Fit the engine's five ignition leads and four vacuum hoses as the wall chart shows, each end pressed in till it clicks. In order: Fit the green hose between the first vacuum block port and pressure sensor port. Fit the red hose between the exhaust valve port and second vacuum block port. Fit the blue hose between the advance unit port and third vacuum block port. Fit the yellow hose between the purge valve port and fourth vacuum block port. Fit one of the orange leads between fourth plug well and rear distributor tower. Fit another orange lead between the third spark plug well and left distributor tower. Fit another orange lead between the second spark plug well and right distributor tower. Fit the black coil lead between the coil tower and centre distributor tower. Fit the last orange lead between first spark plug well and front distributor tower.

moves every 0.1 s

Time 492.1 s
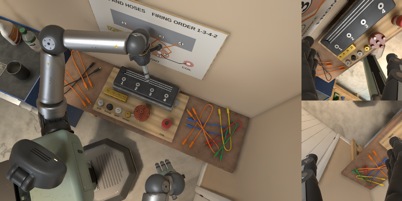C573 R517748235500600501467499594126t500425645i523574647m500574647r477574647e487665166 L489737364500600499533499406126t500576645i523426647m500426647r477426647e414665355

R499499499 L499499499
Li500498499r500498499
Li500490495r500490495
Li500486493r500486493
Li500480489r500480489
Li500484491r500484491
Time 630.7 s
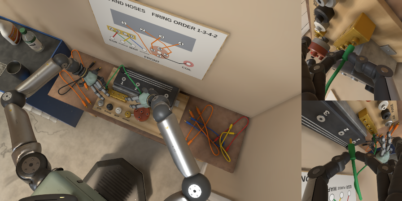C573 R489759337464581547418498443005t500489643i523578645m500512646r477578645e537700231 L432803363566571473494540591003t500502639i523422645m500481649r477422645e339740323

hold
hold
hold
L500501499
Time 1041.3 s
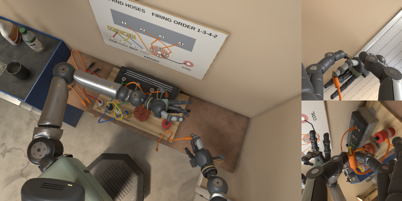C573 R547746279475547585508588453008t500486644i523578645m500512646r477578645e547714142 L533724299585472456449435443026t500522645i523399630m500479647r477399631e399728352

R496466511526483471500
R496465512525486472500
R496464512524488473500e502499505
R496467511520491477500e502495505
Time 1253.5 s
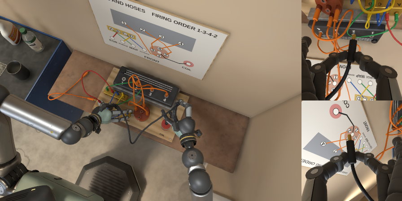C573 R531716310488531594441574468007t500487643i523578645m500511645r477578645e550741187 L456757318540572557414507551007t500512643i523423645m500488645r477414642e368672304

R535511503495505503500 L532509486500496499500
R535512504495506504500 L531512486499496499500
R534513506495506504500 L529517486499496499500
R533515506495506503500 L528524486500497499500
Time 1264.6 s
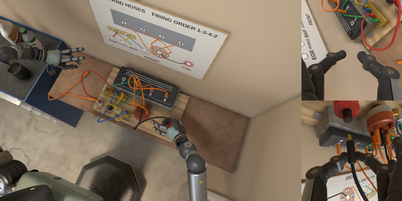C573 R522776306471565571406495466007t500487643i523578645m500511645r477578645e548751184 L404750373576564503437576483020t500519645i523402633m500482647r477397629e304710306

hold
Li500496496
Li500494494
hold
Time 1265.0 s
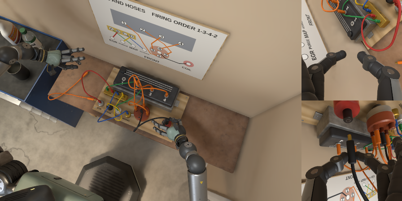C573 R522776306471565571406495466007t500487643i523578645m500511645r477578645e548751184 L405750373576564503437576483020t500519645i523402633m500482647r477397629e304710307

L500499499
L501498498i500496496
hold
L500499499
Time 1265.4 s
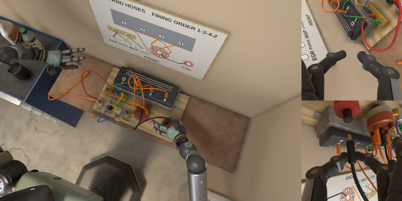C573 R522776306471565571406495466007t500487643i523578645m500511645r477578645e548751184 L405749373576564503437576483020t500519645i523401633m500482647r477397629e304710307

hold
R500501499
R499506499499500499500 Li500496496
R498511499
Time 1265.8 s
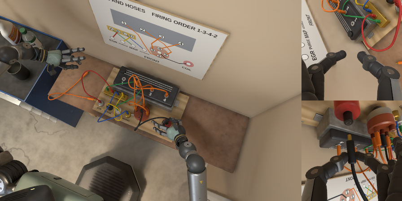C573 R522778306472566570406495466007t500487643i523578645m500511645r477578645e548751185 L405750373576564503437576483020t500519645i523402633m500482647r477397629e304710307

R498513499
R499512498
Li500496496
hold
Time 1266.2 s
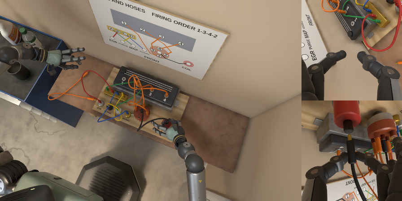C573 R522782306472566570406496466007t500487643i523578645m500511645r477578645e548752184 L405750373576564503437576483020t500519645i523402633m500482647r477397629e304710307

R500499499
hold
Li500496496
R499501499
R500503499
R500505498
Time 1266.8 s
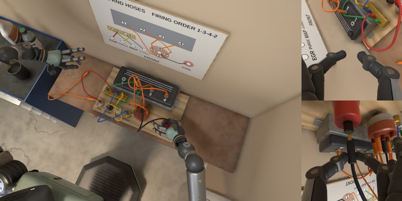C573 R522783306472566570406496466007t500487643i523578645m500511645r477578645e547753184 L405750373576564503437576483020t500519645i523402633m500482647r477397629e304710307

R500505498 Li500496496
R499505499
R499505499
hold
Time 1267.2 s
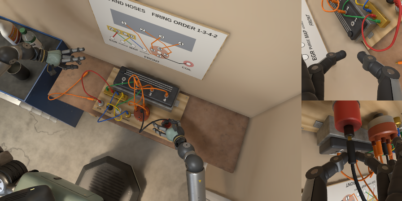C573 R522785306472565570406496466007t500487643i523578645m500511645r477578645e547753183 L405749373576564503437576483020t500519645i523403634m500482647r477397629e304710307

hold
Li500496496
hold
R500502499
R500503499
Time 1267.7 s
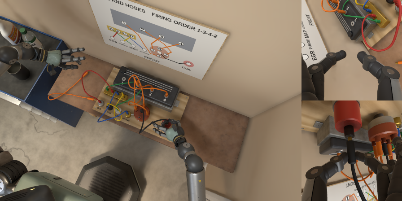C573 R522785306472565570406496466007t500487643i523578645m500511645r477578645e547753183 L405750373576564503437576483020t500519645i523403634m500482647r477397629e304710307

R499507499 Li500496497
R499511498
R500513497
R500515497 Li500496496
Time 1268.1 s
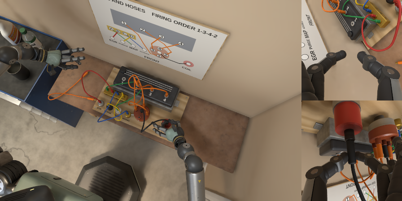C573 R522788306472565571406496466007t500487643i523578645m500511645r477578645e547754182 L405749373577564503437576484020t500519645i523401632m500482647r477397629e304710307

R500512498
Rt500536474m500448451 Li500496497
hold
hold
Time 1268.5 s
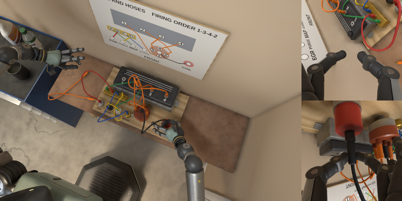C573 R522788306472564571406496466006t500487642i523578645m500512645r477578645e547754182 L405750373577564503437576483020t500519645i523399631m500482647r477397629e305710307

R499507497
R499502498
R499501498
hold
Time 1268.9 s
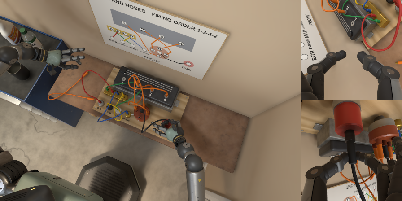C573 R522788306472565570406496466006t500488642i523578645m500512645r477578645e547754183 L405750373576564503437576483020t500519645i523397629m500482647r477397629e305710307

hold
L499499498
Rt500530482m500454464
Rt500512494m500479490
Rt500499500m500499500
Rm500500501
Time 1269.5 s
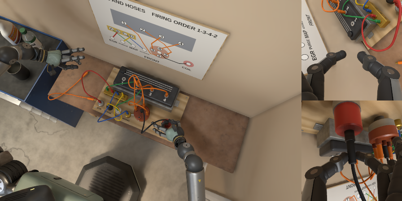C573 R522788306472565570406496466010t500485643i523578645m500513646r477578645e547754182 L405750373576564503437576483020t500519645i523397629m500482647r477397629e304710307

Rm500500499
Rt500500499m500500499
Rt500498500i500502499m500502499r500502499
Rt500494501i500508496m500506500r500508496
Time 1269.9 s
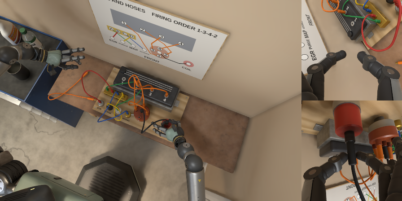C573 R522788306472566570406496466014t500484643i523579645m500515646r477578644e547754182 L405750373576564503437576483020t500519645i523397629m500482647r477397629e304710307

Rt500491502i500514492m500507501r500516491
Ri500517489r500515491
R501499498t500496501i500515489m500503500r500512492 L500499498501499500500
R505497490t500499501i500512491m500501500r500509494 L505498489504495501500
